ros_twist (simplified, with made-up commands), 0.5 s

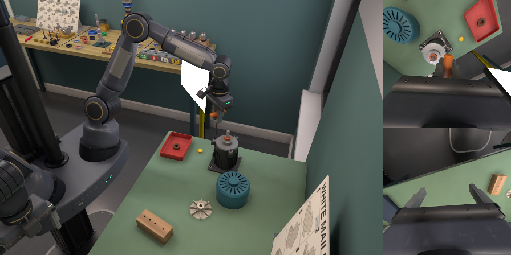R 318 -289 1081, 0 0 -100, 0 100 0, 110. L 443 427 1050, -1 0 -100, -89 46 1, 16. Camera 841 -414 1751, -41 66 -63, 85 52 0

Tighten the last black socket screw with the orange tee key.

right_twist: {linear: {x: 0.000, y: 0.000, z: 0.000}, angular: {x: 0.00, y: 0.00, z: 0.00}}
right_gripper: {position: 0.110}
left_twist: {linear: {x: 0.001, y: -0.018, z: -0.001}, angular: {x: 0.01, y: -0.01, z: 2.11}}
left_gripper: {position: 0.000}
